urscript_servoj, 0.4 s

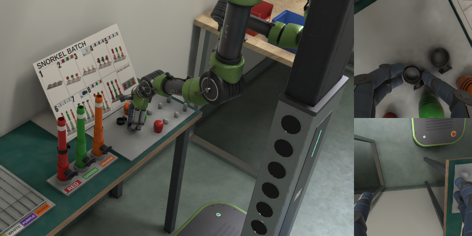R joints -7 -19 112 -40 -97 -87, 334 -260 947, 0 0 -100, 0 100 0, 126, tips 0 -75 146, 12 74 147, -12 74 147. L joints -14 -6 72 6 -27 151, 446 155 786, 10 21 -97, 83 -56 -4, 27, tips 0 22 145, 12 -22 146, -12 -22 147. Torso joints 815. Base. Camera -468 1309 1984, 42 -67 -62, -80 -60 10
servoj([-0.1196, -0.3370, 1.9599, -0.6935, -1.6890, -1.5132]) # right
rq_move(0) # right
set_thumb([0.000, -0.075, 0.146]) # right
set_index([0.012, 0.074, 0.147]) # right
set_middle([-0.012, 0.074, 0.147]) # right
servoj([-0.2484, -0.1101, 1.2624, 0.1043, -0.4638, 2.6269]) # left
rq_move(200) # left
set_thumb([0.000, 0.022, 0.145]) # left
set_index([0.012, -0.022, 0.146]) # left
set_middle([-0.012, -0.022, 0.147]) # left
set_torso([0.815])
set_base([0.000, 0.000, 0.0000])

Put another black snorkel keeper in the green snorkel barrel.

servoj([-0.1199, -0.3377, 1.9608, -0.6936, -1.6890, -1.5128]) # right
servoj([-0.1429, -0.2108, 1.5861, 0.1697, -0.7040, 2.5061]) # left
rq_move(234) # left
set_thumb([0.000, 0.015, 0.143]) # left
set_index([0.012, -0.018, 0.145]) # left
set_middle([-0.012, -0.017, 0.145]) # left
set_base([0.000, 0.000, -0.0001])
